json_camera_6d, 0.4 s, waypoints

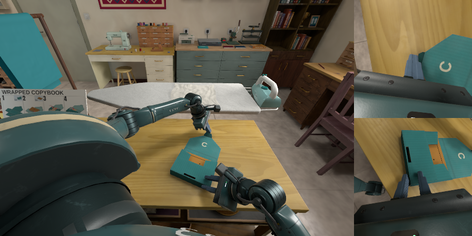R 108 232 513, -50 23 84, 41 -78 46, 23. L 163 65 745, 46 67 58, -37 74 -56, 0. Base. Head 44 38. Camera 539, 0 -79 -62
{"right": {"position": [0.108, 0.232, 0.513], "rotation": [-0.764, -0.575, -0.292, 0.413, -0.784, 0.463], "gripper": 0.023}, "left": {"position": [0.163, 0.065, 0.745], "rotation": [0.810, -0.044, -0.585, -0.367, 0.740, -0.564], "gripper": 0.000}, "base": [0.000, 0.000, 0.000], "head": [0.772, 0.669]}

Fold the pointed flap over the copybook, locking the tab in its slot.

{"right": {"position": [0.110, 0.241, 0.521], "rotation": [-0.770, -0.579, -0.269, 0.419, -0.776, 0.471], "gripper": 0.021}, "left": {"position": [0.163, 0.065, 0.741], "rotation": [0.840, -0.075, -0.538, -0.364, 0.657, -0.660], "gripper": 0.000}, "base": [0.000, 0.000, 0.000], "head": [0.771, 0.669]}
